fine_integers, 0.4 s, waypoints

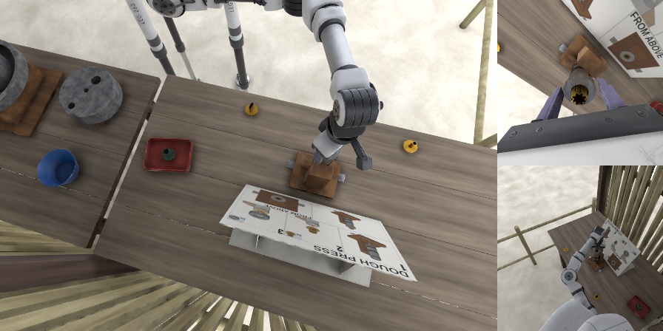R 716 365 208, 0 0 -100, 54 -84 0, 65. Base. Camera 939 178 901, -29 -3 -96, 11 99 -6
71647,36452,20777,30129,8834,-46,6492,0,0,0

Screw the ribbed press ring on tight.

71651,36460,20777,23286,21043,-152,6492,-2,19,1
